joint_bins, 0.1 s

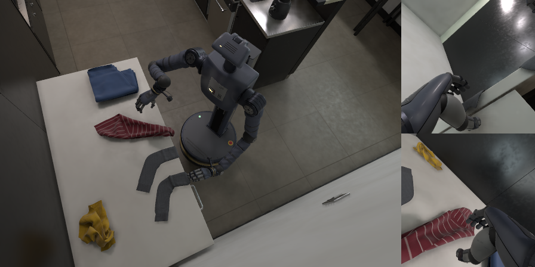R joints 27 46 -23 142 22 -109 54, 451 -258 963, 16 -7 -98, 96 -24 17, 61, tips 15 9 124, 21 85 126, 4 85 125, -13 86 122, -28 88 109. L joints -5 16 -7 74 -8 53 26, 530 203 774, 89 -41 -18, -16 8 -98, 68, tips 15 -6 124, 21 -89 126, 4 -88 125, -13 -88 122, -27 -87 110. Torso joints 660. Base. Camera 874 382 2252, -38 -20 -90, -67 74 11

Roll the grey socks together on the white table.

128 128 128 128 128 128 128 161 128 128 128 128 128 128 128 128 128 128 128 128 128 128 128 131 127 127 126 128 128 128 173 128 130 128 128 128 128 128 128 128 128 128 128 128 128 128 128 128 128 128
